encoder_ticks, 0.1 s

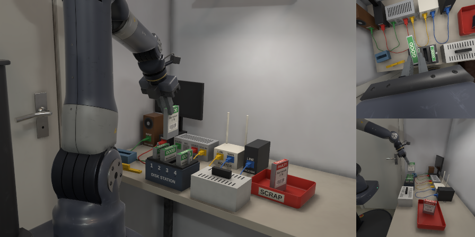R joints -19 8 99 -11 44 22, 488 120 242, 50 3 -86, 6 -100 0, 14. Torso joints 445. Camera -370 -500 460, 81 54 -23, 56 -83 3
1826,2142,3176,1918,2545,2300,14,445

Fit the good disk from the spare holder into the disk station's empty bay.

1845,2132,3215,1876,2528,2375,0,445
